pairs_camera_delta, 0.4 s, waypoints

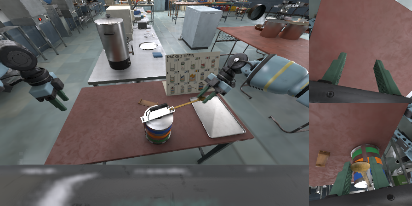R 252 -24 545, -54 70 47, 38 70 -61, 32. L -400 1 454, 0 66 75, -38 -70 61, 52. Base. Head 0 49. Camera 588, 0 -66 -75

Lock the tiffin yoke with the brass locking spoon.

R: position x=-86 y=+27 z=-23 rotation rx=-0.5 ry=-0.4 rz=+0.3 grip=-32 | L: position x=+0 y=+0 z=+0 | base forward=+0 left=+0 turn_left=+0.0 | head pan=+0.0 tilt=-0.1
